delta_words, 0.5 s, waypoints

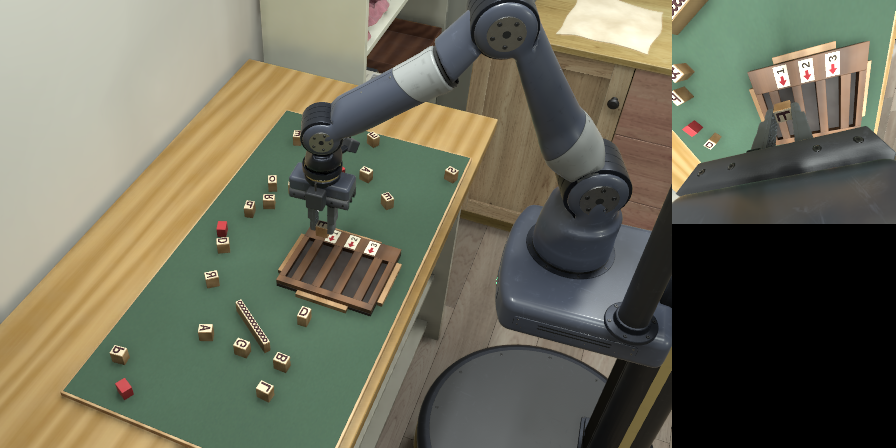R -18 985 1010, 0 100 1, 94 0 -33, 23. Base. Camera 1079, 0 70 72, 100 -1 0

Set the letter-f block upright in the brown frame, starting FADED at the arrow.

R down 15 near 6 cw 4 close 13
